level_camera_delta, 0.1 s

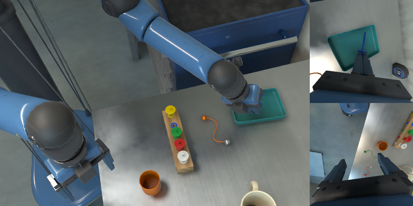R -209 658 274, 0 100 0, 77 0 64, 94. L 206 834 542, 48 87 12, 83 -41 -37, 5. Base. Camera 1728, -8 82 57, 99 10 0

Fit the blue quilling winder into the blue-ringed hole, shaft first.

R500500500500500500500 L488463498493504508495 B500500500
